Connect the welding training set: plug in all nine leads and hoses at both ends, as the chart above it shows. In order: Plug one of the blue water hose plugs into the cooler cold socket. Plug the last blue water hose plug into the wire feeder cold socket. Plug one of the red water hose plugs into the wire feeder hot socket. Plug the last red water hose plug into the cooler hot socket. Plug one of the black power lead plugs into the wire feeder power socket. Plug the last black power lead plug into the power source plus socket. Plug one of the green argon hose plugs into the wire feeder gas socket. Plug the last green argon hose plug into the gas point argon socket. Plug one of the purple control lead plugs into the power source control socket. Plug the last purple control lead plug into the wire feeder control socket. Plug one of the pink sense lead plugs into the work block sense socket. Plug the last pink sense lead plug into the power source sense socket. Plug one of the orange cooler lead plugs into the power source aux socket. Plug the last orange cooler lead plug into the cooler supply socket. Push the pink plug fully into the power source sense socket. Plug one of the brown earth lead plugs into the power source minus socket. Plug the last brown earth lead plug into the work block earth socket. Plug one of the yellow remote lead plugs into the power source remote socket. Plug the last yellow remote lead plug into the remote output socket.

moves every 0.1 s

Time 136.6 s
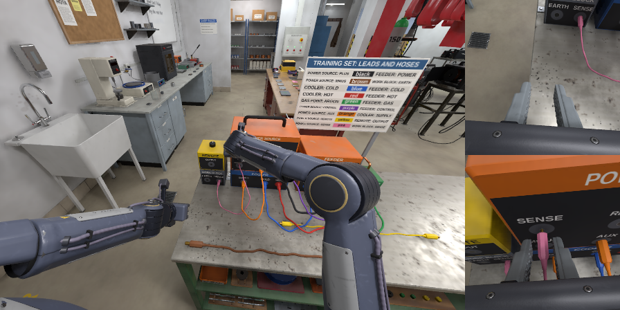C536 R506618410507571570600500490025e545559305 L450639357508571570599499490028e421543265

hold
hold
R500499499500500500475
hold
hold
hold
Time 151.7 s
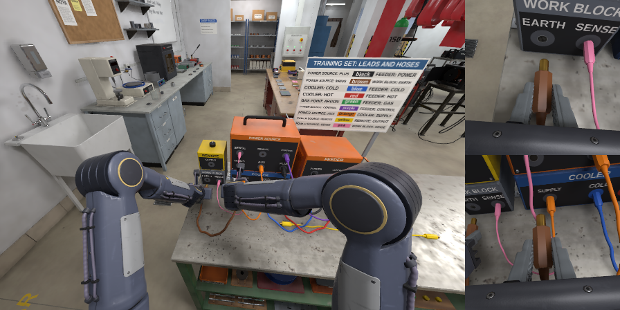C536 R505639376507570571599501490021e545549291 L463668401508571570599499489021e436564319

R530500498
R526500523
R517499539
R508499546
R502499544
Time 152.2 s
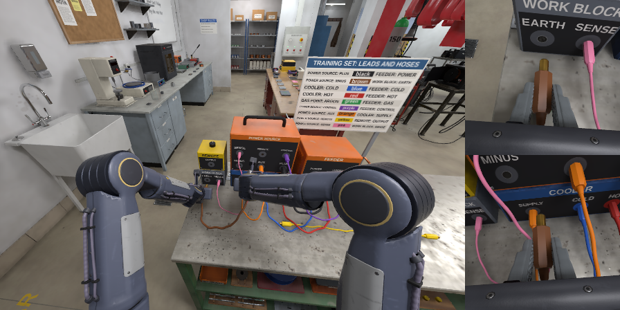C536 R515640388507570571599501489021e549552295 L463668401508571570599499489021e436564319

R493498532
R485498518
R478498506
R476499500
R481499497
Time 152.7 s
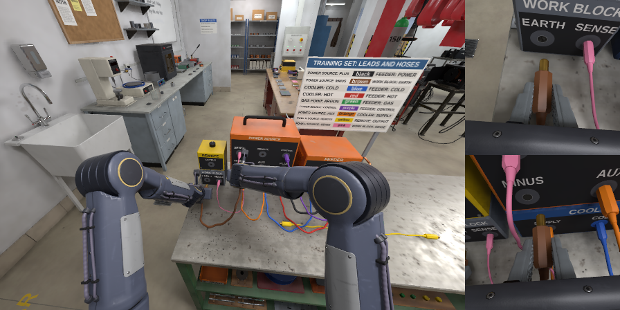C536 R507640397507570571599501489021e544557302 L463668401508571570599499489021e436564318

R488498497
R494499498
hold
hold
hold
R502498503 L500498503
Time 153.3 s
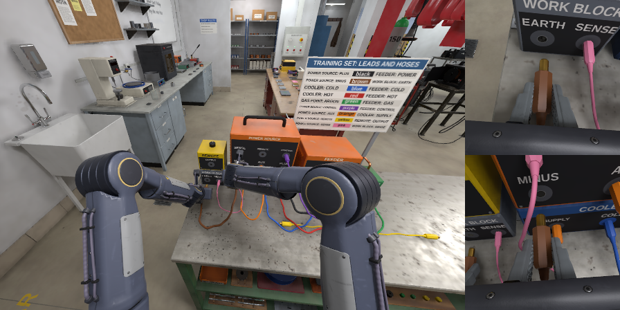C536 R504639397507570571599501490021e542558303 L463668401508571570599499489021e436564319

R503496508 L499497509500500501500
R503496513 L499496513
R504495516499500499500 L499495515
R503496515 L500496514501499501500
R502498512 L501498513
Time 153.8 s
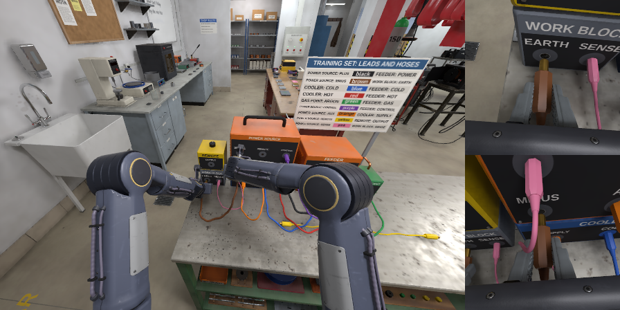C536 R505638404508571570599500490021e543561306 L463667408507571571599500490021e441565320

R502499511 L502499512
R501499511 L501498511500500500500
R502499510 L501499510
R502499509 L501499510
R501499506
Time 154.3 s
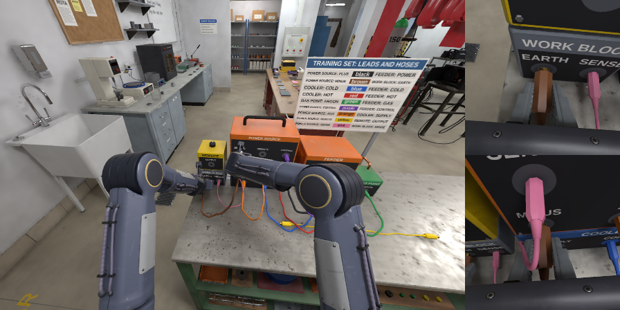C536 R506638409507571570599500490021e543564310 L463667413507571570599500490021e446566323

hold
R501499505
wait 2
R501499507 L501499507
R502499509 L501499509
R502499512 L501499512
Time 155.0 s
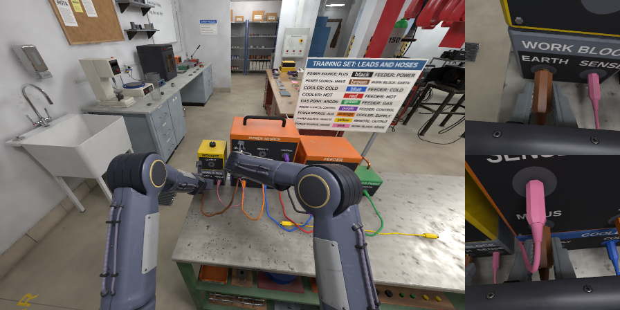C536 R506638410508572569599500489021e543565312 L463667414507571570600501490021e448566324

R502499515 L502499515
R502499514 L502499513
R502499514 L501499514
hold
hold
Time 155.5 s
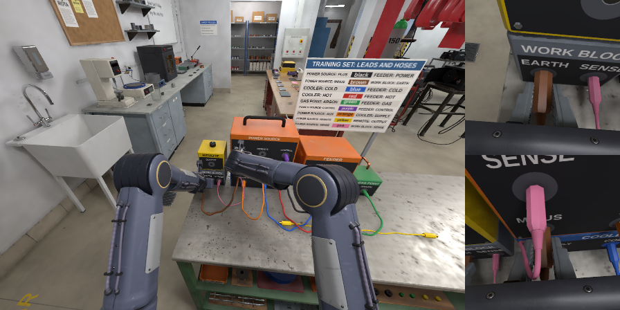C536 R506638412508572569599499489021e543566314 L464667417507571570599501490021e450567325

R502499509 L501499509
R501499505 L501499505501500500500
R501499500501500500500 L500499500
R500498497 L500499496
R501498496 L500499496500500500500
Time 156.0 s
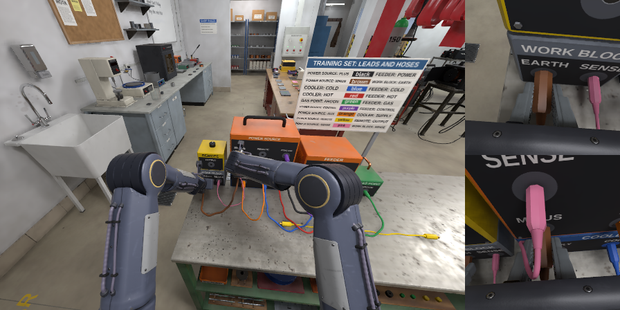C536 R506638410508572569599500490021e543564310 L463667414507571570599501490021e447566323

Le507499499
R501498497
hold
hold
R500498496500500500514 L500499496500500500514
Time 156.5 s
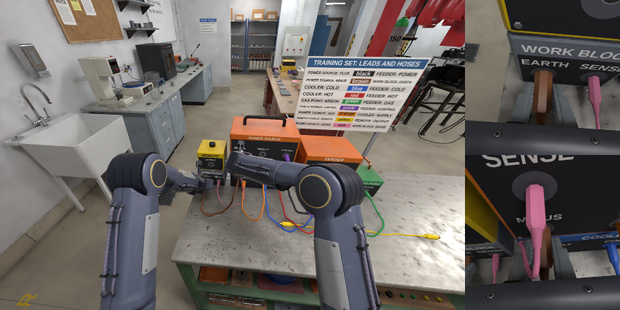C536 R506638409507571570599500490021e543564309 L463667413507571570599501490021e448566321

hold
R500498496
hold
hold
R501501500
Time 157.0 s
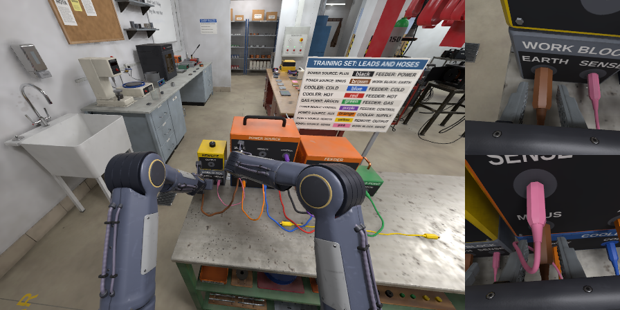C536 R506637409507571570600499490035e543563309 L463666413507571570599501490035e447565322

hold
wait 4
R500499499
hold
hold
R499496493 L500495496
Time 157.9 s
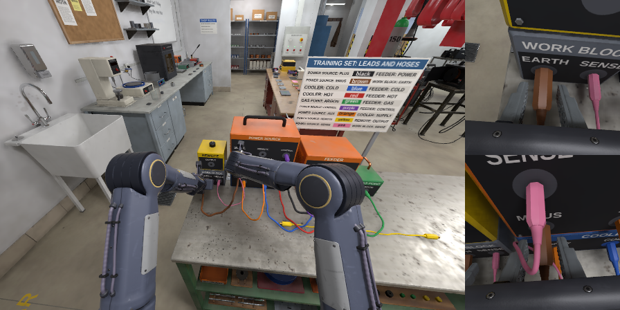C536 R506638409507571570599499490035e543564309 L463667413507571570599501490035e447565322

R499492486500501500500 L499490492
R501488476e506487487 L497485484500499500500
R503487468500503500500e507483482 L492482476500497500500
R506488458500505500500 L487482466500495501500
R509489453500506500500 L482485459500493501500
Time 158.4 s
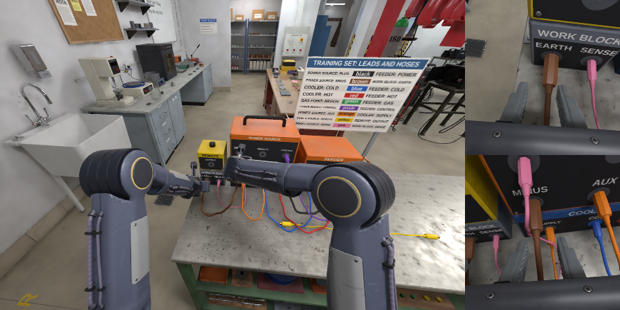C536 R507632393511571569599500485035e545556301 L459659401503571570600501495035e445557313

R513492451500508500500 L478490454500492500500
R517495449500510500500 L475493450500491500500
R517497449499510499500 L474495449500490500500e481485471
R517496449499510499500 L474495449500490500500e485486470
R518496450500510500500 L475495450500490500500e486488468
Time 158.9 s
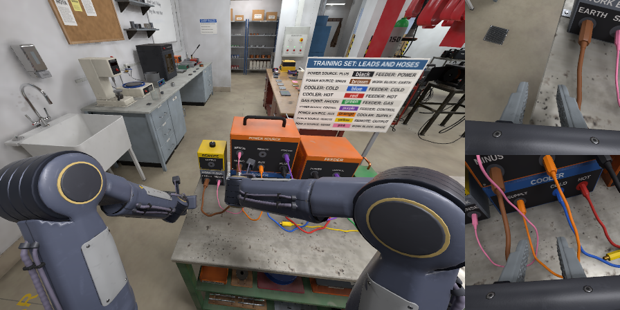C536 R515630367523571567595499469035e549546284 L446655376491571570599501512035e434548297

R520497453500509500500 L477495453500491500500e487490470
R526498459499510500500 L481495460500491500500e490492474
R533499467499510500497 L487495469500490501497
R542501478500509500500 L494496481500490501500
R551502485500509500500 L499495490500491500500
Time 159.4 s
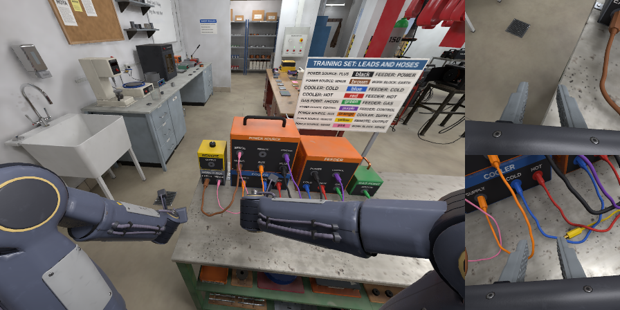C536 R532629350533571562589500454035e558542272 L439653360479571568596501528035e430544285

R554502491500509500500 L503495497500491500500
R557502493500510499500 L505494499500491500500
R558502494500509500500 L506495500500491500500
R558502494500509500500 L506495499500491500500
R558502493500509500500 L506495499500491500500
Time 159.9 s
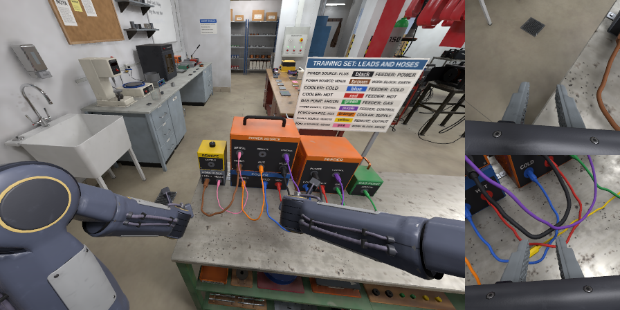C536 R562631347543571556580500440032e569542263 L441651359469571563590501544032e434544286

R556502493500509499500 L506494499500492500500
R557502493500509499500 L506495499500492500500
R557502493500509500500 L507495498500491500500
R558502492500509500500 L507495497500491500500
R557502491500509500500 L507494497500491500500
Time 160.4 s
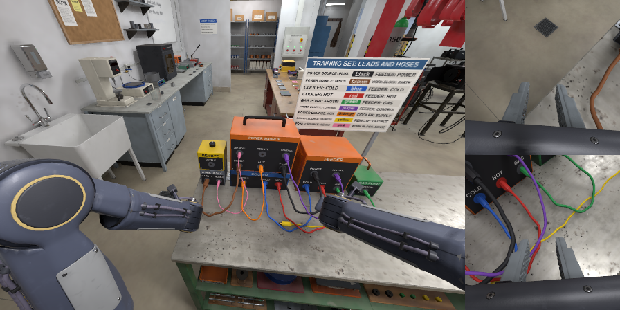C536 R592632344551571548569499428032e576543255 L444648359459571557582501557032e438544288

R556502491500509499500 L507495497500491500500
R557502492501510499500 L507495497501491500500
R557502491501510500500 L508495496501491500500
R557502490500509500497 L508495496500490500500
R555502490500509500500 L508494495500490500500
